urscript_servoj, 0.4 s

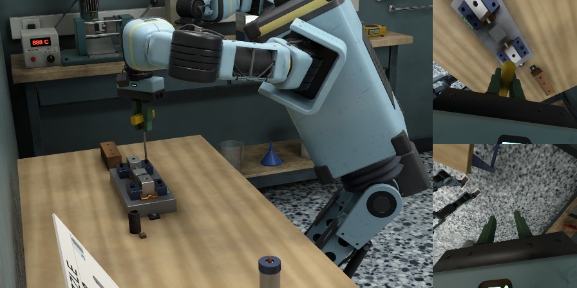R joints 136 55 -101 117 -77 90 -5, 442 -257 165, 0 -1 -100, 91 -42 0, 39. L joints 142 62 -110 120 -78 87 125, 427 297 152, 0 0 -100, 94 -35 0, 18. Torso joints 415. Base. Camera -73 1671 587, 21 -92 -32, -98 -21 -4
servoj([2.3811, 0.9623, -1.7682, 2.0365, -1.3479, 1.5738, -0.0812]) # right
rq_move(165) # right
servoj([2.4861, 1.0868, -1.9205, 2.0917, -1.3551, 1.5188, 2.1767]) # left
rq_move(214) # left
set_torso([0.415])
set_base([0.000, 0.000, 0.0000])

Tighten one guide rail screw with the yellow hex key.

servoj([2.3790, 0.9625, -1.7694, 2.0366, -1.3491, 1.5724, -0.0814]) # right
servoj([2.4567, 1.0907, -1.8894, 2.0905, -1.3653, 1.5309, 1.2895]) # left
rq_move(226) # left
set_base([0.000, 0.000, 0.0003])
